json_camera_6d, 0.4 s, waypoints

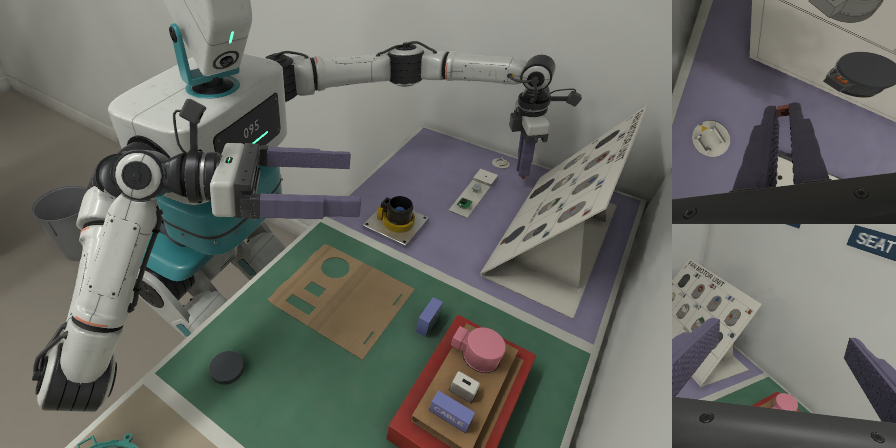R 13 -57 602, 100 2 9, 6 52 -85, 128. L 481 -142 1161, 14 74 66, -6 67 -74, 12. Base. Camera 1531, 1 -74 -68
{"right": {"position": [0.013, -0.057, 0.602], "rotation": [0.066, -0.853, -0.518, 0.065, 0.521, -0.851], "gripper": 0.128}, "left": {"position": [0.481, -0.142, 1.161], "rotation": [0.988, -0.065, -0.141, -0.060, 0.673, -0.737], "gripper": 0.012}, "base": [0.000, 0.000, 0.000]}

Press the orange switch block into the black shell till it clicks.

{"right": {"position": [0.013, -0.057, 0.602], "rotation": [0.066, -0.853, -0.517, 0.065, 0.521, -0.851], "gripper": 0.128}, "left": {"position": [0.450, -0.198, 1.095], "rotation": [0.948, -0.160, -0.276, -0.106, 0.660, -0.744], "gripper": 0.007}, "base": [0.000, 0.000, 0.000]}
